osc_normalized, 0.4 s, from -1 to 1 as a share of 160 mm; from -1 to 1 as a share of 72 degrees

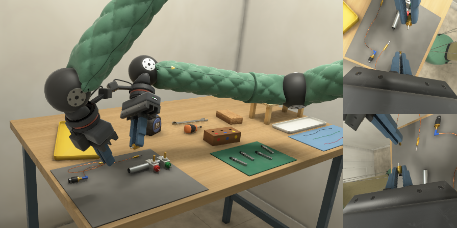R 699 229 913, -47 45 -75, 87 9 -49, 14. L 690 321 896, 5 -49 -87, -99 -10 0, 5. Camera 76 732 1254, 68 -67 -31, -68 -72 7

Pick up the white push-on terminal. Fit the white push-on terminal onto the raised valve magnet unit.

[0.061, 0.227, 0.033, -0.007, 0.071, 0.015, 1.00, 0.053, 0.013, 0.138, -0.006, 0.002, 0.010, 1.00]
